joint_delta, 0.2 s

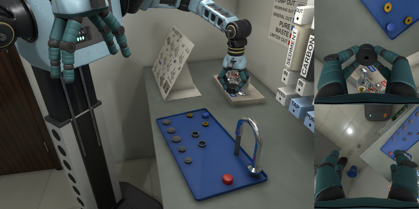R joints -22 134 47 119 -47 84 143, 366 -187 445, 0 0 -100, 0 100 0, 112, tips 19 -66 131, 19 66 131, -19 66 131, -19 -66 131. L joints 45 80 -64 105 -102 74 -146, 408 406 143, -1 0 -100, -99 -16 1, 29, tips 19 22 130, 19 -23 130, -19 -23 130, -19 22 130. Torso joints 827. Base. Camera 717 -435 586, -56 66 -51, 79 61 -7

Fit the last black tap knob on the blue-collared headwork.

L508569528414580510510485t500490497i500516495m500516495r500485495
